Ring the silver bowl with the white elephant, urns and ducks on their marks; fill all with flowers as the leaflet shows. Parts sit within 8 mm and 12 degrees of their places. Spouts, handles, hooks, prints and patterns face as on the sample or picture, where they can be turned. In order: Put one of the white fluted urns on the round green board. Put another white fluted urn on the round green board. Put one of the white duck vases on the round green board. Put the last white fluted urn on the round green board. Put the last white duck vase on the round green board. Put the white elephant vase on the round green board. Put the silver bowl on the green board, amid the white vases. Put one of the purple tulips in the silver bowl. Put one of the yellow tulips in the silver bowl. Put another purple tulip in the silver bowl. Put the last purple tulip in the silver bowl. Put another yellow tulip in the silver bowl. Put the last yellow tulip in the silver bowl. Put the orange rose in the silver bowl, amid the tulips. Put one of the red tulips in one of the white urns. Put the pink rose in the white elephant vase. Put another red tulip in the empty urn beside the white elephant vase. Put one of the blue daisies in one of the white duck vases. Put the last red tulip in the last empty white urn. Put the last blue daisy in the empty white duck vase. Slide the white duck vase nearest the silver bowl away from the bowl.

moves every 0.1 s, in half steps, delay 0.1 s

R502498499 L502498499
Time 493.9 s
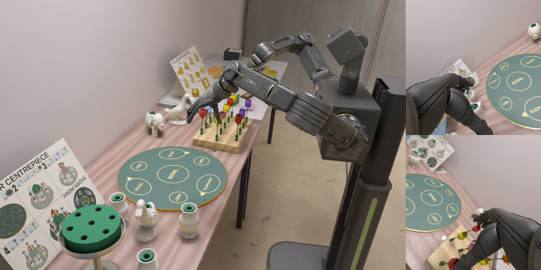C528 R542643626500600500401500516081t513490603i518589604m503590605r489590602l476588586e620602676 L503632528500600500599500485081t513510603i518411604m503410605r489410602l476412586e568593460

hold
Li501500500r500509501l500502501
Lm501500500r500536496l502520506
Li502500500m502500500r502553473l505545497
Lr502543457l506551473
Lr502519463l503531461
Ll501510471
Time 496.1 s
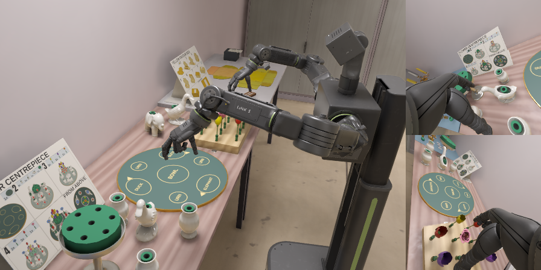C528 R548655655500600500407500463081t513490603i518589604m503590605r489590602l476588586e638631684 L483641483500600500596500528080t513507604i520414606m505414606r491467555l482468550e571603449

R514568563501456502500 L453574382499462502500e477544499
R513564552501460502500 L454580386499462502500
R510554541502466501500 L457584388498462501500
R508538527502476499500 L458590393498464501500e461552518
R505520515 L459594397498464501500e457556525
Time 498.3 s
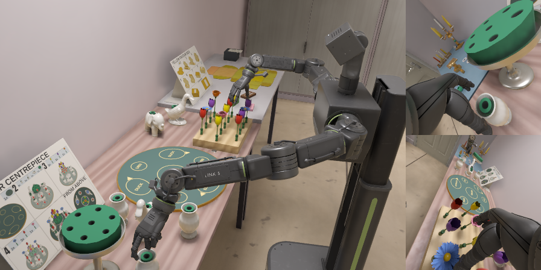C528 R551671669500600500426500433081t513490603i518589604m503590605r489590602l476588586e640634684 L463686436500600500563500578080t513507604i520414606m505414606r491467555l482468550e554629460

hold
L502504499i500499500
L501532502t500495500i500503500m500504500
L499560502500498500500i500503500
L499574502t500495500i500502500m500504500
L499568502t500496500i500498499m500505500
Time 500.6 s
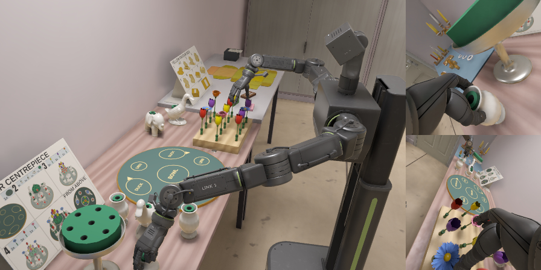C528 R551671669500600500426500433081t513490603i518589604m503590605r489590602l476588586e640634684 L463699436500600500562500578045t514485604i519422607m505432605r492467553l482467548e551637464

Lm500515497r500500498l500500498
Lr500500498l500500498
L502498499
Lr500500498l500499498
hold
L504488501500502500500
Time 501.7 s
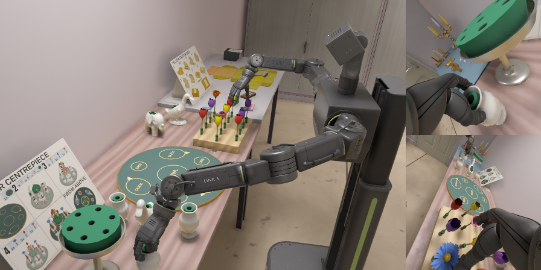C528 R551671669500600500426501433081t513490603i518589604m503590605r489590602l476588586e640634684 L464689438500600500564500576044t514485604i519425607m505433606r492466548l482465543e554632460

L551398575502520499500e553436447
L558414591500522500500e553448453
L558428604500524500500e544460464
L556440613500526500500e533468476
L552450620502526499500t498486497r499499499e521474487
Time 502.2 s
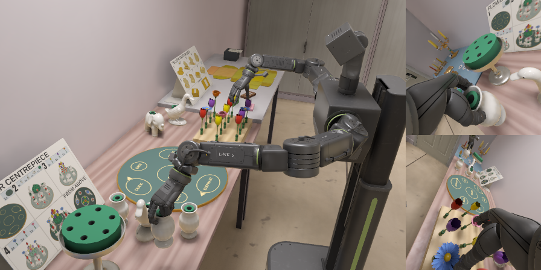C528 R551671669500600500426500433081t513490603i518589604m503590605r489590602l476588586e640634684 L474671454499600500575501567044t514485604i519425607m505433606r492465547l482465543e564619449

L549458623501526498500e510476499
L542464629501526498500e497476511
L537470633501526498500e485476521
L529476635502526499500e474476533
L524484637500526500500e468478541
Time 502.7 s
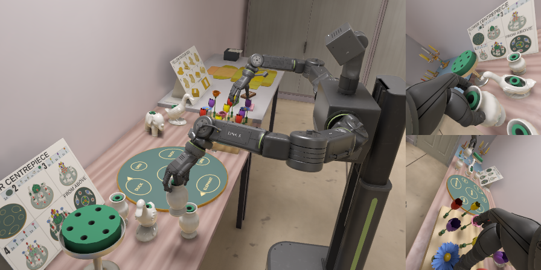C528 R551671669500600500426500433081t513490603i518589604m503590605r489590602l476588586e640634684 L482663480500600500585500552044t513485604i519425607m505433606r491465547l482465543e567614449

L516492639500526500500e461480551
L510500639502526499500e455484559
L503508637502526499500e451488567
L496518635502526499500e449494573
L490532630500526500500t500486498r500499500e446502580
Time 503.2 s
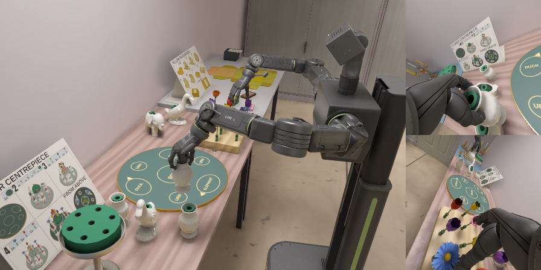C528 R551671670500600500426500433081t513490603i518589604m503590605r489590602l476588586e640634684 L484663508500600500593500536044t512485604i519425607m505433606r491465547l482465543e559610459

L484550622500524500500e447516582
L483572605502522499500e451532575
L484594582502516499500e457542567
L489600555502512501500
L493594531
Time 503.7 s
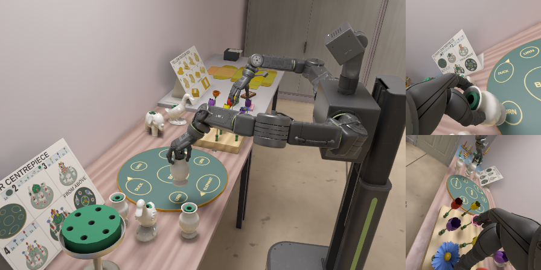C528 R551672670500600500426500433081t513490603i518589604m503590605r489590602l476588586e640634684 L481676531501600500598499521044t513486604i519425607m505433606r491464547l482465543e549613474

L498570515501504502500
L499540504
hold
L501504498
hold
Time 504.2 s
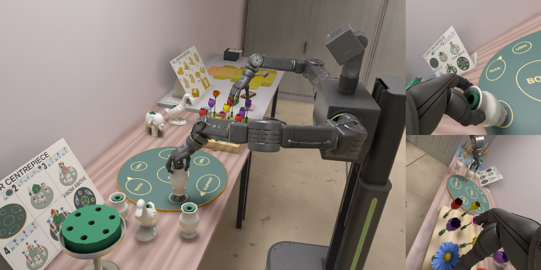C528 R551671670500600500426500433081t513490603i518589604m503590605r489590602l476588586e640634684 L480688534500600500598500519044t513486604i519425607m505433606r491464547l482465543e545620479

hold
Lt501485497m500514496
hold
hold
L501496496
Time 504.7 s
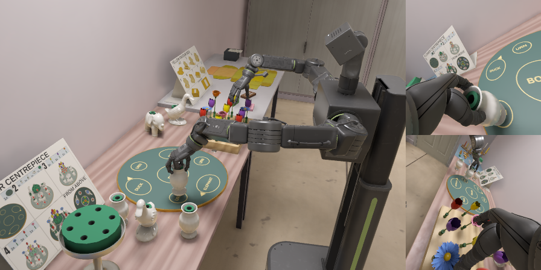C528 R551671670500600500426500433081t513490603i518589604m503590605r489590602l476588586e640634684 L480688534500600500598500519044t513485604i519425607m505433606r491464547l482465543e545620479

hold
hold
hold
hold
L501516498501500502500
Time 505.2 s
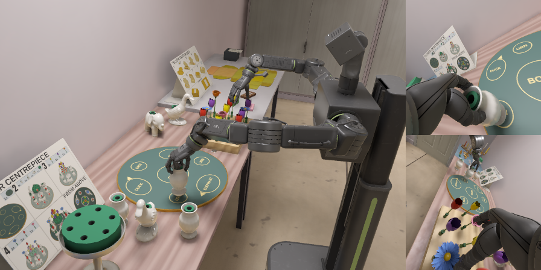C528 R551671670500600500426500433081t513490603i518589604m503590605r489590602l476588586e640634684 L480688534500600500598500519044t514485604i519425607m505433606r491464547l482465543e546620479

L500532500499500504500
L500540500
L502536499
L501526498501500502500
L503518497
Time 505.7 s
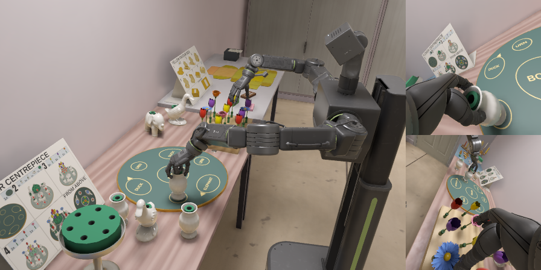C528 R551671670500600500426500433081t513490603i518589604m503590605r489590602l476588586e640634684 L480694534498600500598502519044t514485604i519425607m505433606r491464547l482465543e545623479

hold
hold
L501500498
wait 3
Lt499489498m500511497
L501496498t500496499m500504499e499494504
L501494498t500501500i500499500m500499500
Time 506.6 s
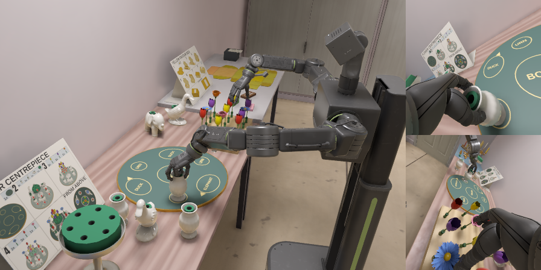C528 R551671670500600500426500433081t513490603i518589604m503590605r489590602l476588586e640634684 L480696534498600500598502519044t514486604i519425607m505433606r491464547l482465543e544625479

Lt500501500i500498500m500499500
Lt500502500i500498500m500498500
L504496499t500502500i500497500m500498500
L504496499t500507500i500495499m500493499r500501501l500500501
Lt500516500i500493498m500487499l501502502
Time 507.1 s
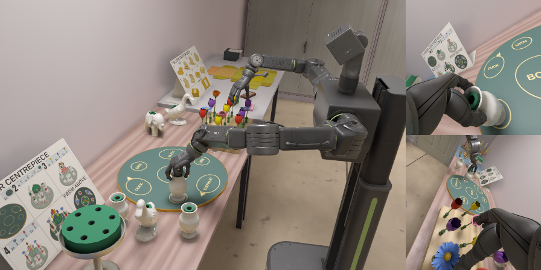C528 R551671670500600500426500433081t513490603i518589604m503590605r489590602l476588586e640634684 L480695534498600500598502519051t514489604i519421607m506429606r491464547l482465543e545623480

Lt499517500i501493498m500486499r500502505l500502504
L501496498i501494499m500491500r500501504l500501503
L501486498i500496499
L501470498i500498499r500500502l501500501
L503440497500502500500l501500501
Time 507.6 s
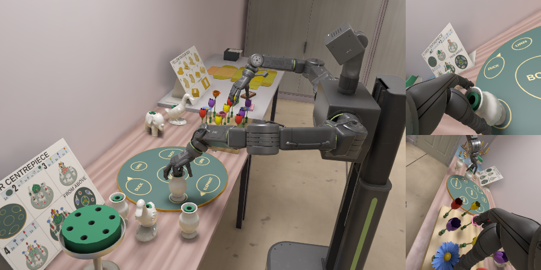C528 R551671670500600500426500433081t513490603i518589604m503590605r489590602l476588586e640634684 L480694534498600500598502519081t512507604i520413605m506414605r491466552l482467547e545623480

L506414492r500500502l500500501e514458483
L510396478500506500500i500497499r500500502l500500501e524446468
L515396458500510500500l500500501
L520416427500514500500i500498499r500500502l500500501
L525442401501518498500i501500500l500500501
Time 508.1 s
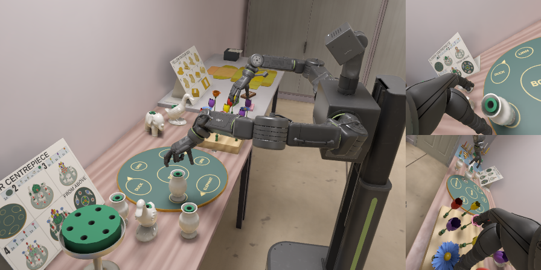C528 R551671670500600500426500433081t513490603i518589604m503590605r489590602l476588586e640634684 L481676530497600500599503515081t512507604i520413605m506414605r491466554l482467548e548615474

L528472383501522498500i500501500l501500501
L530494374501524498500e570514396
L532514374499522498500
L530528376499522498500l500500501
L531546385499522498500
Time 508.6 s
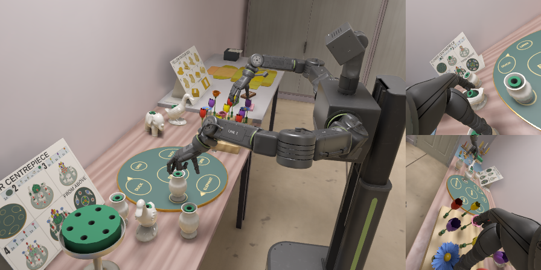C528 R551671669500600500426500433081t513490603i518589604m503590605r489590602l476588586e640634684 L487673507499600500600501500078t513507604i519418606m506414605r491466556l482467549e561615454

L526558397499522498500
L522564419499520498500
L515560444499516498500
L510542470500510500500
hold
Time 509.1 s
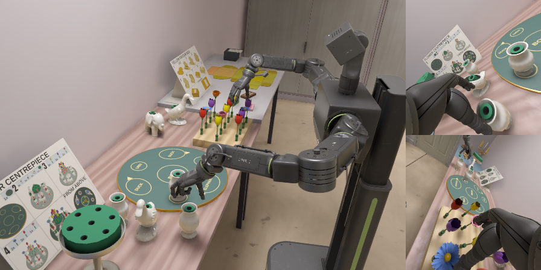C528 R551671669500600500426500433081t513490603i518589604m503590605r489590602l476588586e640634684 L491684489500600500599500486078t513507604i519418606m506414605r491466556l482467550e573623441

hold
hold
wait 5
L500500500
hold
hold
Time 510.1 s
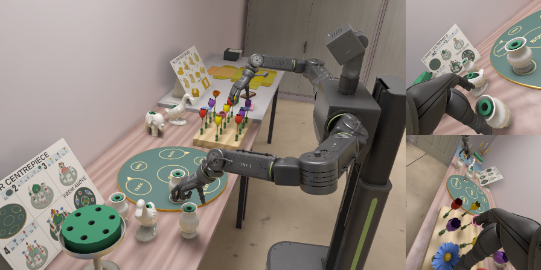C528 R551671669500600500426500433081t513490603i518589604m503590605r489590602l476588586e640634684 L491686488500600500599500484078t513507604i519418606m506414605r491466556l482467550e574625440

L502498499
hold
L504502499t500497500i501497499m500502500
L504528501t500495500i501500499m500505500
L506556500t500495500i500500499
L506568500498502501500t500496500i500499499m500505500
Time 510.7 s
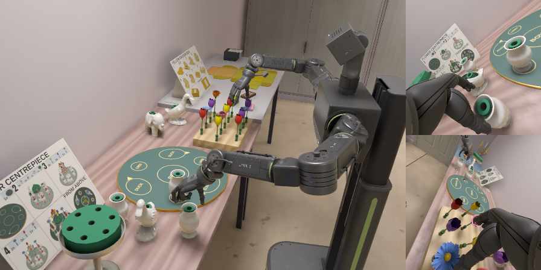C528 R551671669500600500426500433081t513490603i518589604m503590605r489590602l476588586e640634684 L491688488500600500599500484072t513503605i520420607m506418605r491466556l482467550e573625440

L506564498t500495500i500497498m500505500
L504542499i500496498m500505500
L504520499500500500500t500496500i500492498m500505500
Lt500496500m500505500
Lt500496500m500505500
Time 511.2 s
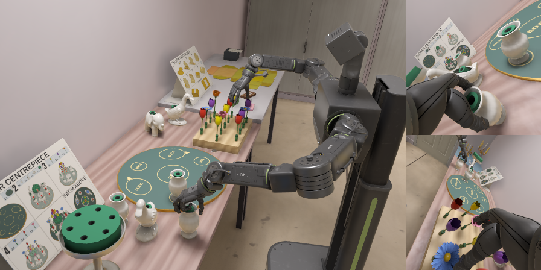C528 R551671669500600500426500433081t513490603i518589604m503590605r489590602l476588586e640634684 L492698488500600500599500484063t513497605i519417606m505425605r491466556l482467550e572628441

L502500499t500496500m500505500
Lt500496500m500505500
Lt500496500m500505500
Lt500496500m500505500
Lt500496500m500505500
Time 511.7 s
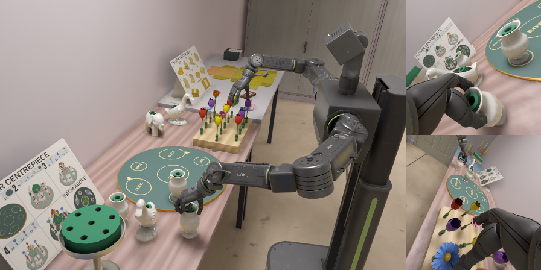C528 R551671669500600500426500433081t513490603i518589604m503590605r489590602l476588586e640634684 L492698488500600500599500484055t513491605i520413605m505433605r491466556l482467550e572629441

Lm500501500
Lt500495500i500502501m500503499r500500499l500500499
Lt500488498i500506501m500506498r500500497l500500498
L502488501t501482497i500509502m500510497l501500498
L503470503500498500500l501500498
L508440512i500506501m499513497r500500498l501499498
L516410525m499514497r500500498
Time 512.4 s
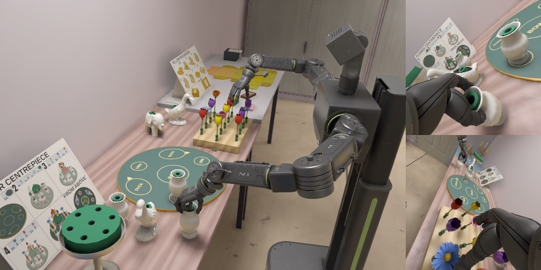C528 R551671669500600500426500433081t513490603i518589604m503590605r489590602l476588586e640634684 L492697488500600500599500484046t514486604i519422607m506433605r492466553l482467548e572628441

L526394545r500500498l500500498
L537396568i500501500m500515497r500500498l500500498
L543410590
L548428607t499485497r500500498l500500498e469462530
L549444617e458460542
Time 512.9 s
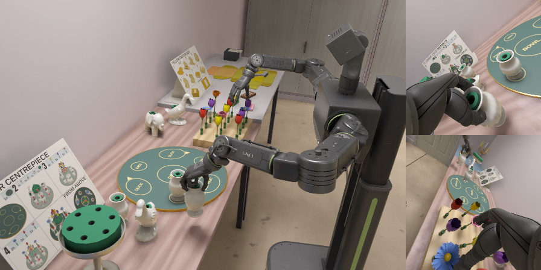C528 R551671669500600500426500433081t513490603i518589604m503590605r489590602l476588586e640634684 L497679498500600500599500485044t514486604i519426607m505433606r492466550l482466545e573623441

L547458624e447458555
L544468629t498485497r500499499l500499499e439462568
L539476632e434462580
L533482634e431464593
L527488636e432470603
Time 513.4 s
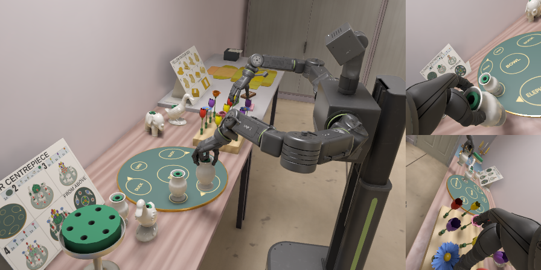C528 R551671670500600500426500433081t513490603i518589604m503590605r489590602l476588586e640634684 L506670524500600499599500485044t513486604i519426607m505433606r492465548l482466543e562615452

L524494637502502499500m501515496r500499499e435476613
L518498639e441478619
L513504638e451470631
L507510638e459476637
L501516637e466490639
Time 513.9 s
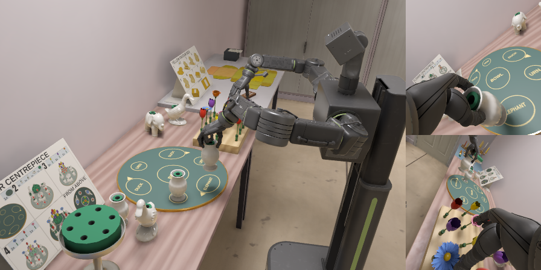C528 R551671670500600500426501433081t513490603i518589604m503590605r489590602l476588586e640634684 L510669552500600499599499484044t513486604i519426607m506433606r492464547l482465543e549609476

L496522635e471508636
L489528633e477522636
L484534630e485534632
L478544625e491548632
L477556619
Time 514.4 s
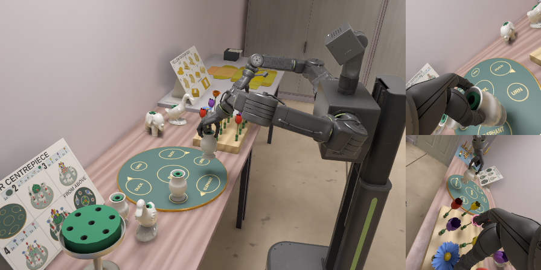C528 R551671670500600500426500433081t513490603i518589604m503590605r489590602l476588586e640634684 L509674581501600499599499484044t512486604i519426607m506433606r492464547l482465543e544610504

L476560603e501578608
L478558581e504582584
L484546553e504572555
L491528526
Lt501485498l500499500
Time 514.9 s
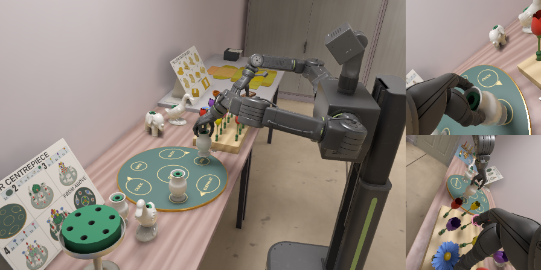C528 R551672670500600500426500433081t513490603i518589604m503590605r489590602l476588586e640634684 L504686601501600499599499484044t512486604i519426607m506433606r492464547l482465543e544624525

hold
hold
hold
hold
hold
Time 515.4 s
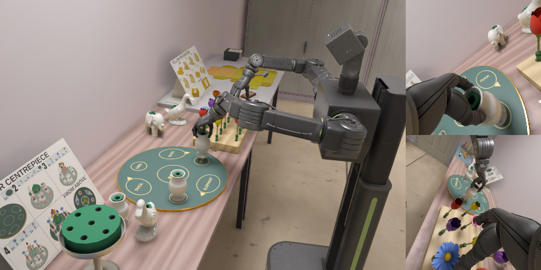C528 R551671670500600500426500433081t513490603i518589604m503590605r489590602l476588586e640634684 L504688603500600500599500484044t513486605i519426607m506433606r492464547l481465543e544626526

L501496496
L500496494
hold
hold
hold
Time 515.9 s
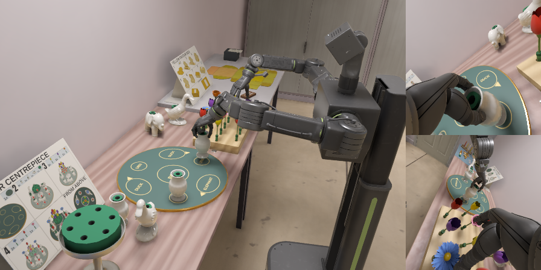C528 R551671670500600500426500433081t513490603i518589604m503590605r489590602l476588586e640634684 L503688602500600500599500484044t513486605i519426607m506433606r492464547l481465543e544626525

hold
L504514499501500504500e499522502
L504530499500500506500e499538502
L504540499e498548501
L503536497501500504500e499546498
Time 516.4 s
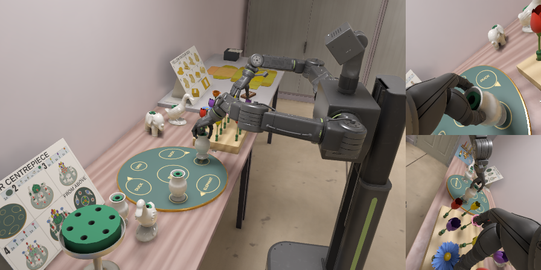C528 R551671670500600500426500433081t513490603i518589604m503590605r489590602l476588586e640634684 L504690602499600500599501484044t513486605i519426607m506433606r492464547l481465543e544629525

L503526497e499538498
L503518497e500530500
hold
hold
hold
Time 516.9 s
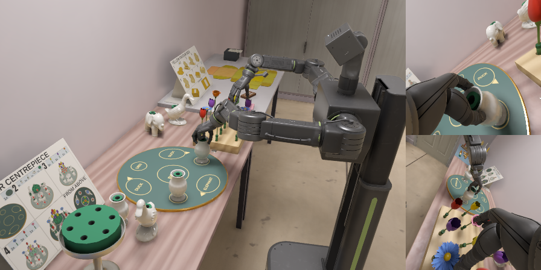C528 R551671670500600500426500433081t513490603i518589604m503590605r489590602l476588586e640635684 L504695602497600500599503484044t513486605i519426607m506433606r492464547l481465543e543636525

hold
Lt500492499m499508498
L501498498t500501500m500501500e501514502
L501496498i500499500m500499500e501516502
Lt500502500i500498500m501499500e501518502
Lt500502500i500497500m500498500
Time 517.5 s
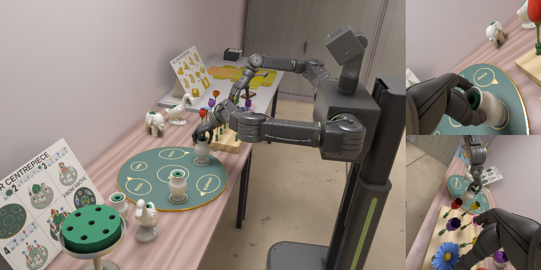C528 R551671670500600500426500433081t513490603i518589604m503590605r489590602l476588586e640634684 L504695602497600500599503484047t513488605i519425607m506431606r492464547l481465543e543637524

L501496498t500503500i500497500m500498500
Lt500512500i500494499m500488499r500500501l500502502
Lt500518500i500492498m500484499r500502505l500501502
Li500492498m499487499l501502504
L501494498t499508499i500494498m499494499r500501503
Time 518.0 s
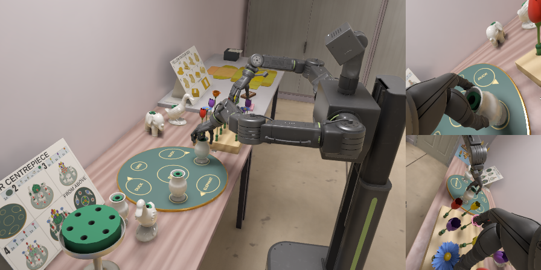C528 R551671670500600500426500433081t513490603i518589604m503590605r489590602l476588586e640634684 L504695602497600500599503484068t513499605i520418606m506420606r492465549l481466544e543638524

L503482497r500500502l500500501e500484500
L503464497i500498499r500500502l500500501e499472502
Re500498500 L503430497l500500501e501434502
L504402493i500499500r500500502e501414498
L499398475l500500501e503400482
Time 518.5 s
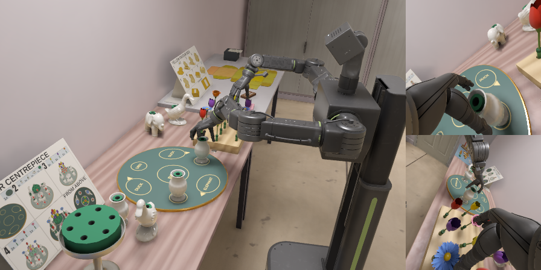C528 R551672670500600500426500433081t513490603i518589604m503590605r489590602l476588586e640634684 L504690602497600501599503484081t512507604i520412604m505414605r492466554l482467547e543634524

L492416452l500500501e500418458
L481460420i500502500r500500501l500500501e493452433
L472504398i500503501l500500501e489486412
L467546387i500503501e487512408
L468570391l501500501
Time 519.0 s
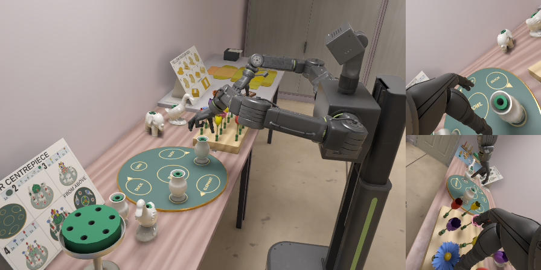C528 R551671670500600500426500433081t513490603i518589604m503590605r489590602l476588586e640634684 L501677592497600501599503484081t512507604i520413605m505414605r492466555l482467549e542619514

L475574407
L484564430
L491542457
L498522478
hold
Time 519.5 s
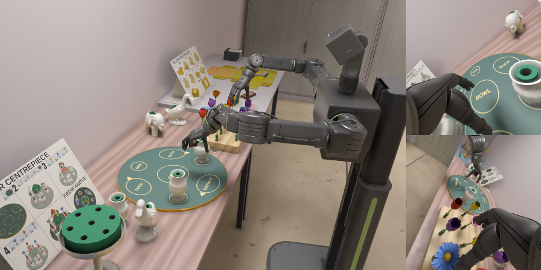C528 R551671670500600500426500433081t513490603i518589604m503590605r489590602l476588586e640634684 L496690575497600501599503484080t512507604i520415606m505414605r492466556l482467550e541625500

L501502496
hold
hold
R501494498 L501494498
R501482498e498482501 L501482498e501482504
R501464498e498466501 L501464498e499464504
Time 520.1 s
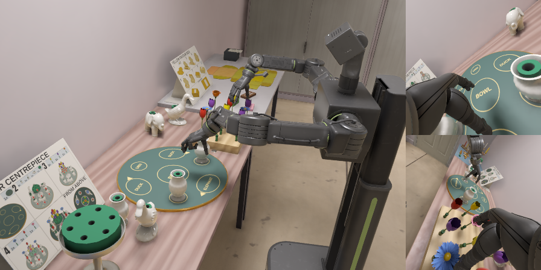C528 R551671670500600500426500433081t513490603i518589604m503590605r489590602l476588586e640634684 L495691574497600500599503484080t512507604i520415606m505414605r492466556l483467550e541626499

R503446497e498452501 L501446498e501450502
R503436497e496444501 L504436499e501444502
R503436497e496442501 L501436498e501444502
R501440498e496442501 L501440498e501446502
R501446498e498444501 L501446498e499450502
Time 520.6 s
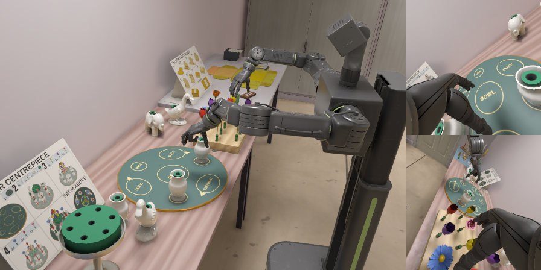C528 R551661670500600500426500433081t513490603i518589604m503590605r489590602l476588586e640626684 L495681574497600501599503484080t512507604i520415606m505414605r492466556l483467550e541616499

R501446498e498444501 L501446498e499450502
R503448497e498444501 L501448498e499450502
R503456497e498444501 L501456498e499452504
R503472497
R501486498
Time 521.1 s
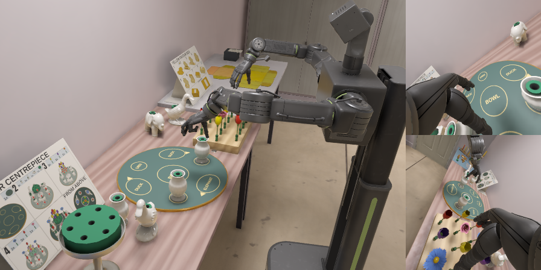C528 R551651670500600500426500433081t513490603i518589604m503590605r489590602l476588586e640615684 L495670574497600501599503484080t512507604i520415606m505414605r492466556l483467550e541605499

hold
L502496499
hold
hold
hold
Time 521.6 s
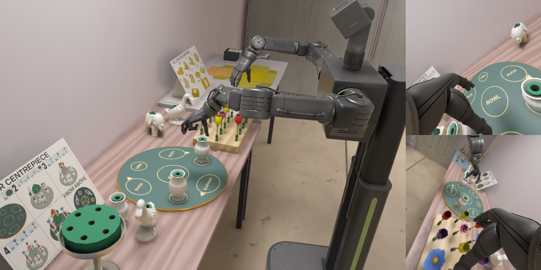C528 R551650670500600500426500433081t513490603i518589604m503590605r489590602l476588586e640612684 L495669574497600500599503484080t512507604i520415606m505414605r492466556l483467550e541604499

B502499501
B508497504
B518493509
B528490514
B537487518
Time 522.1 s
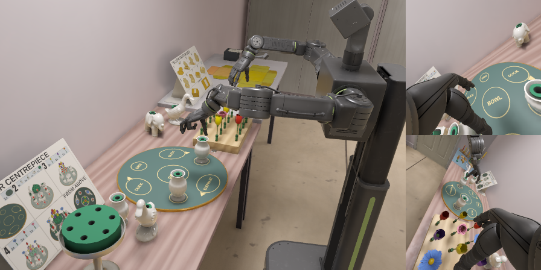C528 R547649670500600500427500432081t513490603i518589604m503590605r489590602l476588586e635612686 L493668573497600501599503485080t512507604i520415606m505414605r492466556l483467550e538604500

B544484521
B549482524
B552481526
B554481527
B554481526
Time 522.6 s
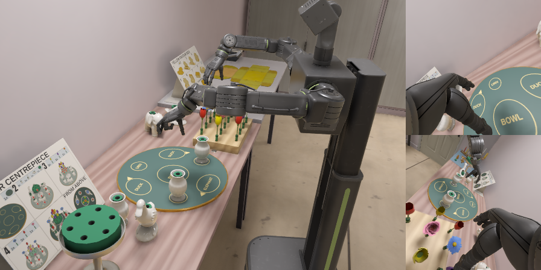C528 R514650674500600500433500426081t513490603i518589604m503590605r489590602l476588586e602612696 L468669574497600500600503493080t512507604i520415606m505414605r492466556l483467550e520604503

B551482525
B546483523
B540485520
B533488516
B524492512
